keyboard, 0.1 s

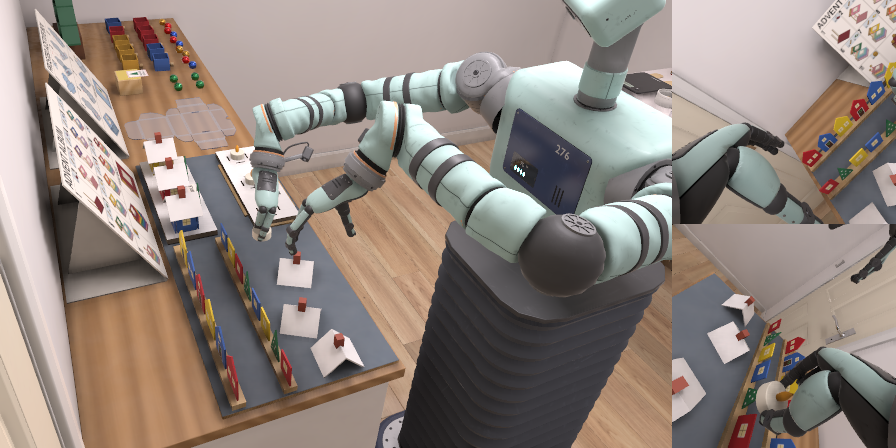R -87 699 893, -18 98 -1, 7 0 -100, 18, tips 13 18 105, 13 60 105, 5 37 53. L 23 566 711, 0 100 0, 91 0 42, 81, tips 13 10 103, 18 -89 104, 3 -90 105. Base. Camera 849, 5 60 80, 100 -8 0

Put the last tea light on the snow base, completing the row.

R> a1 f1 w24 e2 x15
